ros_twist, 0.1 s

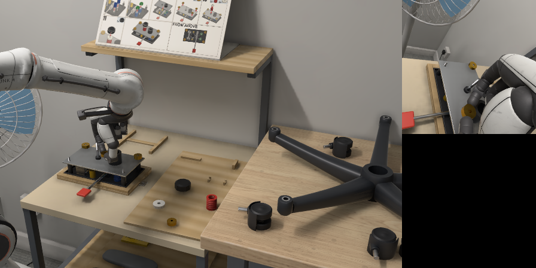R 512 0 103, 1 3 -100, 58 81 3, 10, tips 25 43 154, 25 86 157, 9 64 89, -15 60 80, -31 59 72. Base. Camera -494 -785 785, 81 39 -44, 43 -90 1

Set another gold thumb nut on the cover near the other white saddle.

twist: {linear: {x: 0.012, y: 0.256, z: 0.041}, angular: {x: 0.04, y: 0.00, z: -0.09}}
gripper: {position: 0.000}
thumb: {thumb_x: 0.000, thumb_y: 0.000, thumb_z: 0.000}
index: {index_x: 0.000, index_y: 0.000, index_z: 0.000}
middle: {middle_x: 0.000, middle_y: 0.000, middle_z: 0.000}
ring: {ring_x: 0.000, ring_y: 0.000, ring_z: 0.000}
little: {little_x: 0.000, little_y: 0.000, little_z: 0.000}
cmd_vel: {linear: {x: 0.000, y: 0.000}, angular: {z: 0.00}}
